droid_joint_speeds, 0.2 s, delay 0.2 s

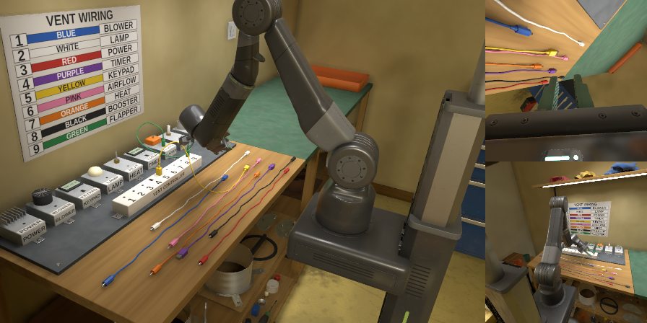R joints -5 48 105 -63 62 17, 498 -165 138, -8 -80 -60, 64 -50 58, 23. Torso joints 503. Base. Camera -54 988 695, 35 -83 -43, -90 -42 7

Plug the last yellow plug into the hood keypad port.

[0.22, 0.07, 0.22, -0.49, -0.20, -0.35, 0.79, 0.000, 0.000, 0.000, 0.00]
